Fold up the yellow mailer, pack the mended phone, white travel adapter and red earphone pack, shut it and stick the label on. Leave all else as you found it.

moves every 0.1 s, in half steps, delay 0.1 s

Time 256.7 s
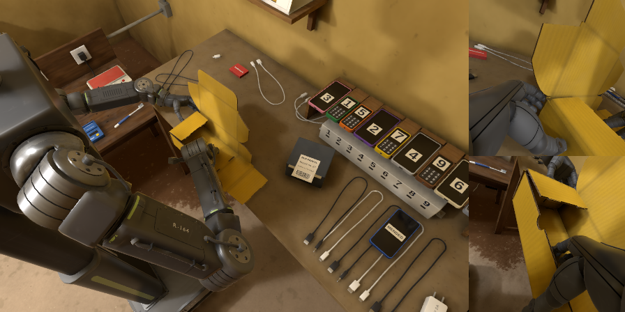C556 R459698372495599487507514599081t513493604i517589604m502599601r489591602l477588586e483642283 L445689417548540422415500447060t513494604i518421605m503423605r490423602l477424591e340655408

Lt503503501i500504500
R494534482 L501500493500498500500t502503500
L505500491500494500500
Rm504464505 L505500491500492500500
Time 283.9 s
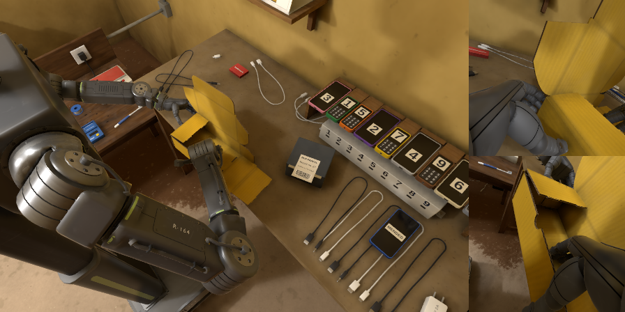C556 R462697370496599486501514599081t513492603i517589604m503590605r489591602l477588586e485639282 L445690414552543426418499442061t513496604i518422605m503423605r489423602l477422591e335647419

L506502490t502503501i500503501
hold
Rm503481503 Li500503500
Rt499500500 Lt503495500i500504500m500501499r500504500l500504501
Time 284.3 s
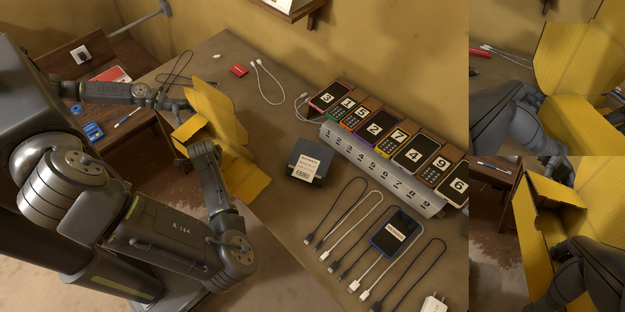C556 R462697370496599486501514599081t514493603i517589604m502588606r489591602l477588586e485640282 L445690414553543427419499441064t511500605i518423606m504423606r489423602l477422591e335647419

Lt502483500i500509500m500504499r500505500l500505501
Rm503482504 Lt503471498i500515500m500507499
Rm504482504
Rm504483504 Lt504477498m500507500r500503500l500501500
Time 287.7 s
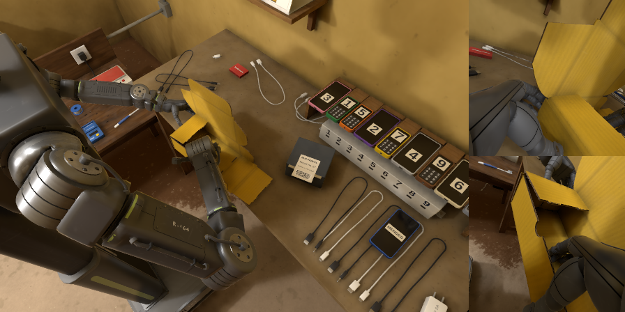C556 R461697371496599484501516599079t513494603i517589604m506582606r489591602l477588586e484640283 L445689413555544428421500439057t506496604i518426605m504427605r489431602l477430592e334646421

Rm504508503 Lm500499500
R495536491m503510502 L507504488500492500500t507501501i500499500m500498500r501498500l499497500
R494534492m503512502 L506504490500486500500t507503501i500496500m500496500r501493500l499494499
Rm503514501 L504502493500474500500t507504501i500494500m500494500r501491500l500493499
R495534493m502514501 L501500493498462499500t507504501r500491500l500492498
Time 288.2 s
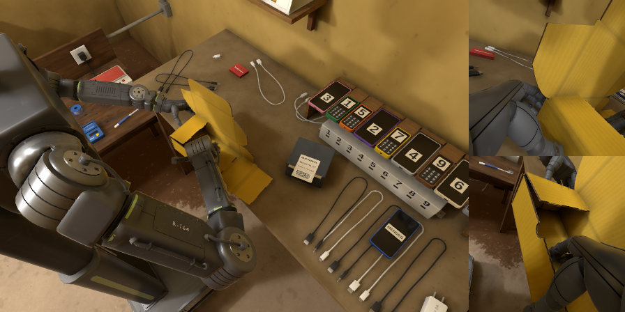C556 R460697371495599484501516599079t512494603i517589604m507582606r489591602l477588586e484640284 L445689413557544430423500437061t506497604i518424605m504424605r490427602l477426591e334645421

Rt501500500m500515501 L495500496500454497500t509504501
Rm499515501 L491502498500452497500t512502501
Rm500516500 L492504501500462500500t515499502
Rt500499501m500517500 Lt516498502
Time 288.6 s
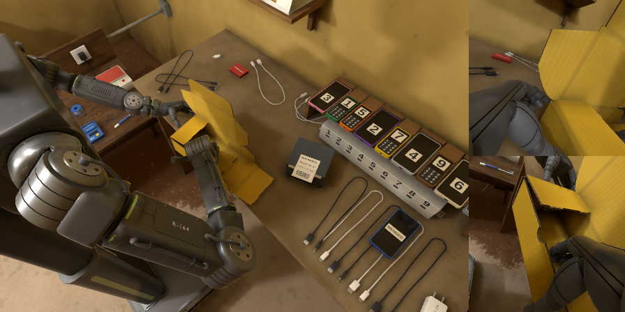C556 R459697371495599483501517599080t513494603i517589604m505583605r489591602l477588586e484641284 L444689414572543445439501421071t505504603i518420605m504420605r490420602l477419589e334638429

Rt500497501m499517499 Lt516497502
Rt500497501m500515500 Lt516496501
Rt500498500 Lt516496501
Rm500515500 Lt517495501
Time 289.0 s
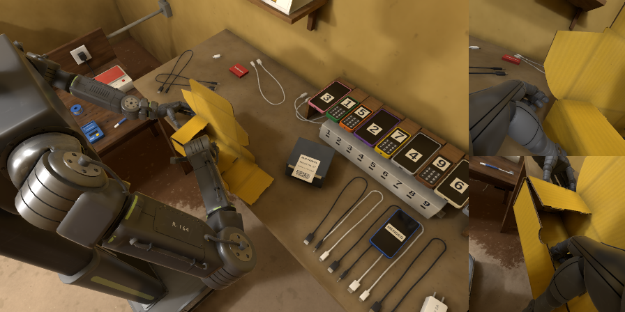C556 R459697371495599484501516599081t513490603i517589604m503587605r489591602l477588586e484641284 L443689414573544448442501418071t508503604i518420605m504420605r490420602l477419589e334638430

Lt518495501
Rm500515499 L509500495501494498500t510495501i500504500m500504500r500504500l500503501
R498536496 L507496488513486497500t506490501i500509500m500509500r500505500l500508502
R497536497m501516499 L503494481525478495500t504496501i500501500m499500500r500505500l500505502
L498492477536474494500t504485501i499505500m500502500r500505500l500504501
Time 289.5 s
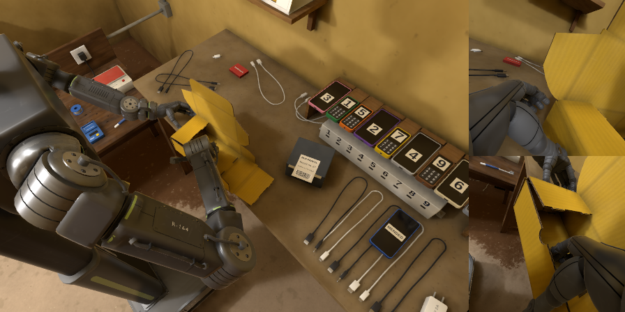C556 R459697371496599484501516599081t513489603i517589604m502586605r489591602l477588586e484641284 L443688414575545452444504417063t508502604i518426605m504426605r490424602l477425591e333638430

L499494476540476492500t506471498i499512499m500505499r500505500l500503500
Rt499500500m503518499 L504492480543488489500t508460493i499520498m500511498
Rm504518498 L510492485539498488500t509463491i500519497m500513498l500501500
Rm504518498 L509494492528502492500t506514502i501493501m500500501r500501500
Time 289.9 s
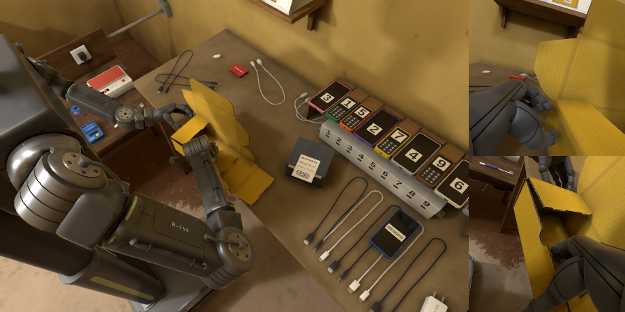C556 R459697371496599484501516599081t513489603i517589604m502586605r489591602l477588586e484641285 L442687411581550469452525416021t509471601i517441604m503432604r490429602l477428592e332640427

Rt500501500m504518498 Lt502528505i501487501
R498534496 Li502484501
Rm504519498 Lt503527503i501494500
Rm505519498 Lt505525502i500499500
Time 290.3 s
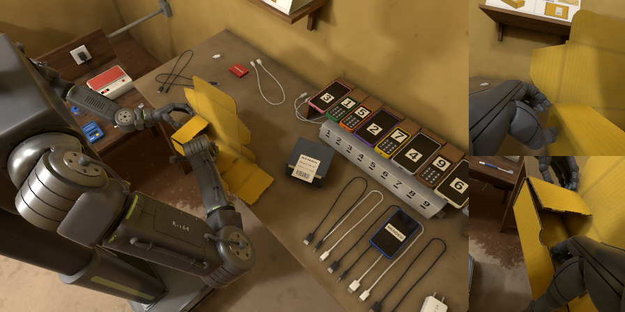C556 R459697371496599483502517599081t513490603i517589604m502585604r489591602l477588586e484641285 L442686411582551473452534419035t509477602i518429605m503431605r490430602l477428592e332641426

L508504494t507526501i500502500
Lt509525500
Rm506520499 Lt511524499
Rt500501500m506519499 L508504491500500500500t514521499
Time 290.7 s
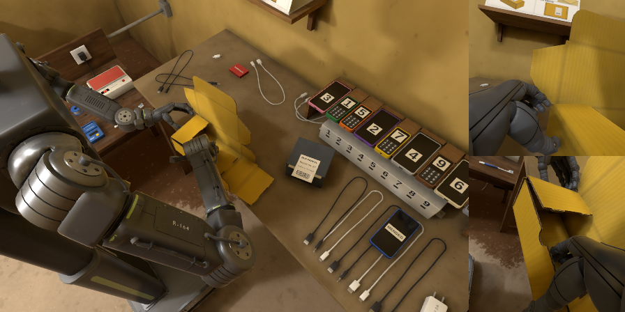C556 R459697372496598483502517599081t513490603i517589604m502585604r489591602l477588586e484641285 L442686412582551473452534419046t506489604i518430605m503431605r490430602l477428592e332640426

L510500488510506498500t515519499
Rt499502500m506520499 L513496482524512494500t517517499
L514494480533518491500t518516499
Rt499502500m507520499 L514494477539522488500t520515498
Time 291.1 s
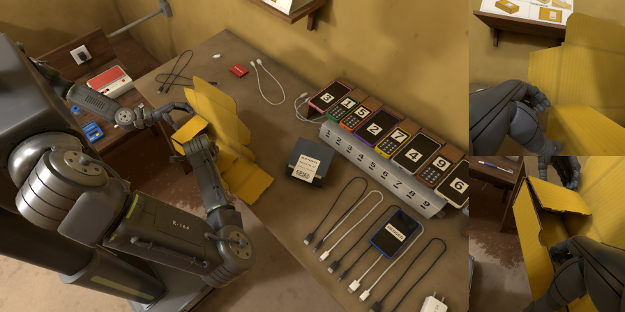C556 R459697372496598483502517599081t513491603i517589604m503584604r489591602l477588586e484641285 L442685411581552474449541424050t506493604i518430605m503431605r490430602l477428592e332640426

L514494477539524488500t521514498e515498513
Rt500502500 L512496476536528488500t517511499i500502500
Rt500502501m507521498 L514496477533532489500t509488501i499510499m500504499
L512498479529534490500t508470497i499516498m500508498
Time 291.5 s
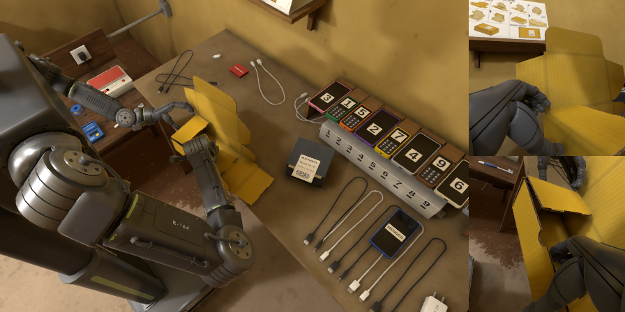C556 R459697372496598483502517599081t513493603i517589604m503584604r489591602l477588586e484641285 L442684410580553474443558443053t507497604i518431605m503431605r490430602l477428592e334639429

L511498483521526491500t508461493i499517497m500510498
Rt500501500m508520498 Lt508498501i500491501m500496501
Rt500500499 L514498496504506495500t511506501
Rm508518499 Lt513511501m500492501
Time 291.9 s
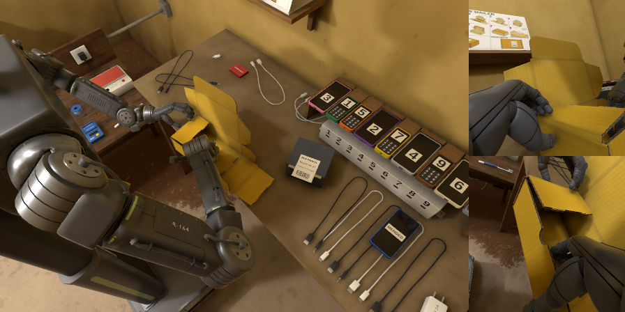C556 R459697371496598483502517599080t513495604i517589604m503586603r489591602l477588586e484642285 L442683408578554469438566458034t502483603i517439605m503435605r490430602l477428592e336637432

Rt500499500 Lt515510501m500497500
Lt518509502
Rt500501501m507518499 Lt520508502
Lt521507501
